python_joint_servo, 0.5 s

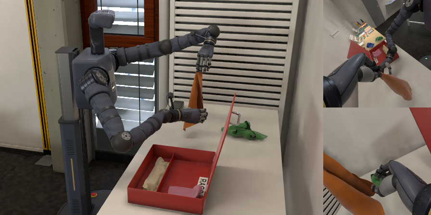R joints 39 45 -62 116 -17 -37 150, 583 -59 992, 45 86 -23, 89 -44 12, 28, tips 15 25 124, 21 68 126, 4 68 126, -13 69 122, -28 71 109. L joints 100 11 -69 44 125 -99 -58, 574 18 1191, -14 -10 -98, 27 95 -14, 0, tips 15 -42 125, 23 -52 126, 4 -51 126, -12 -47 122, -28 -49 110. Torso joints 682. Base. Camera 482 -1881 1747, -5 92 -38, 100 6 0
right.servo_j([0.689, 0.782, -1.074, 2.017, -0.303, -0.644, 2.610])
right.gripper.move(0.028)
right.move_thumb(0.015, 0.025, 0.124)
right.move_index(0.021, 0.068, 0.126)
right.move_middle(0.004, 0.068, 0.126)
right.move_ring(-0.013, 0.069, 0.122)
right.move_little(-0.028, 0.071, 0.109)
left.servo_j([1.748, 0.197, -1.197, 0.771, 2.182, -1.732, -1.009])
left.gripper.move(0.000)
left.move_thumb(0.015, -0.042, 0.125)
left.move_index(0.023, -0.052, 0.126)
left.move_middle(0.004, -0.051, 0.126)
left.move_ring(-0.012, -0.047, 0.122)
left.move_little(-0.028, -0.049, 0.110)
torso.move(0.682)
base.move(0.000, 0.000, 0.000)

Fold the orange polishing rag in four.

right.servo_j([0.703, 0.727, -1.079, 1.953, -0.298, -0.587, 2.599])
left.move_thumb(0.017, -0.065, 0.115)
left.move_index(0.020, -0.038, 0.120)
left.move_middle(0.005, -0.044, 0.122)
left.move_ring(-0.013, -0.047, 0.122)
